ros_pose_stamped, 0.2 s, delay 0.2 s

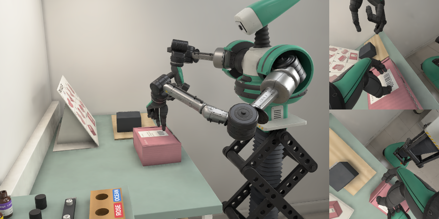R 431 -122 1078, 71 5 -71, -69 -16 -70, 49, tips 15 15 124, 24 79 125, 6 79 125, -10 41 66, -21 39 60. L 468 27 973, -6 -1 -100, -4 100 -1, 43, tips 15 -18 125, 23 -76 125, 6 -76 125, -10 -40 66, -22 -39 59. Base. Camera 685 1295 1377, -17 -95 -25, -98 18 -1
right_pose: {position: {x: 0.4309, y: -0.1224, z: 1.0777}, orientation: {x: -0.711, y: 0.591, z: -0.278, w: 0.263}}
right_gripper: {position: 0.0490}
right_thumb: {thumb_x: 0.0147, thumb_y: 0.0149, thumb_z: 0.1242}
right_index: {index_x: 0.0240, index_y: 0.0787, index_z: 0.1248}
right_middle: {middle_x: 0.0062, middle_y: 0.0791, middle_z: 0.1251}
right_ring: {ring_x: -0.0096, ring_y: 0.0406, ring_z: 0.0657}
right_little: {little_x: -0.0214, little_y: 0.0392, little_z: 0.0596}
left_pose: {position: {x: 0.4677, y: 0.0267, z: 0.9728}, orientation: {x: 0.022, y: -0.999, z: 0.004, w: 0.029}}
left_gripper: {position: 0.0434}
left_thumb: {thumb_x: 0.0152, thumb_y: -0.0175, thumb_z: 0.1246}
left_index: {index_x: 0.0233, index_y: -0.0756, index_z: 0.1254}
left_middle: {middle_x: 0.0063, middle_y: -0.0762, middle_z: 0.1254}
left_ring: {ring_x: -0.0098, ring_y: -0.0402, ring_z: 0.0659}
left_little: {little_x: -0.0216, little_y: -0.0391, little_z: 0.0592}
base: {forward: 0.0000, left: 0.0000, turn_left: 0.000}

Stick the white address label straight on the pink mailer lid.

right_pose: {position: {x: 0.4305, y: -0.1223, z: 1.0779}, orientation: {x: -0.710, y: 0.590, z: -0.278, w: 0.263}}
right_gripper: {position: 0.0491}
right_thumb: {thumb_x: 0.0148, thumb_y: 0.0146, thumb_z: 0.1242}
right_index: {index_x: 0.0239, index_y: 0.0789, index_z: 0.1248}
right_middle: {middle_x: 0.0062, middle_y: 0.0792, middle_z: 0.1250}
right_ring: {ring_x: -0.0097, ring_y: 0.0403, ring_z: 0.0650}
right_little: {little_x: -0.0216, little_y: 0.0392, little_z: 0.0592}
left_pose: {position: {x: 0.4809, y: 0.0888, z: 1.0260}, orientation: {x: 0.021, y: -0.999, z: 0.004, w: 0.030}}
left_gripper: {position: 0.0462}
left_thumb: {thumb_x: 0.0150, thumb_y: -0.0167, thumb_z: 0.1241}
left_index: {index_x: 0.0234, index_y: -0.0778, index_z: 0.1254}
left_middle: {middle_x: 0.0063, middle_y: -0.0771, middle_z: 0.1256}
left_ring: {ring_x: -0.0098, ring_y: -0.0402, ring_z: 0.0660}
left_little: {little_x: -0.0215, little_y: -0.0391, little_z: 0.0596}
